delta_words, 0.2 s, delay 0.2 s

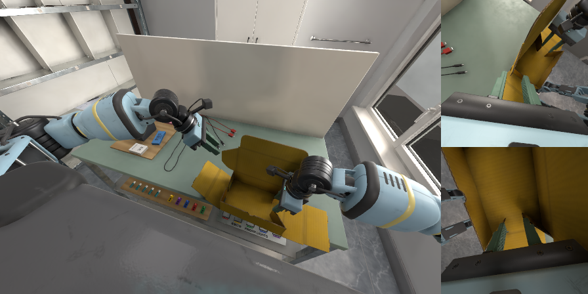R 201 509 222, -14 99 9, 40 -2 92, 37. L -16 362 355, 62 78 3, 7 -1 -100, 32. Base. Camera 1425, 0 71 70, 100 0 0

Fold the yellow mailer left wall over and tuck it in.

R right 1 down 8 near 2 tipnear 1 open 1 L right 26 down 32 away 4 cw 2 close 7 B500500500
